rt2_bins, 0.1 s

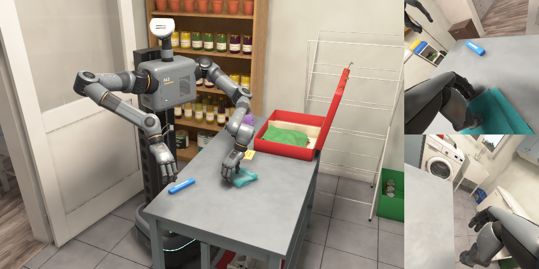R 564 -383 987, -1 -1 -100, 98 -18 0, 56, tips 16 11 124, 27 83 125, 6 83 124, -16 84 121. L 578 -27 842, 1 20 -98, 6 98 20, 46, tips 17 -16 124, 26 -78 125, 6 -78 125, -15 -78 121. Base. Camera 1565 -1035 1748, -69 58 -44, 65 76 -2

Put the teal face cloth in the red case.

0 128 128 128 128 128 128 106 128 128 128 128 128 128 128 128 128 128 128 128 128 128 126 128 128 128 134 128 128 128 128 128 128 128 128 128 128 128 128 128 128 128
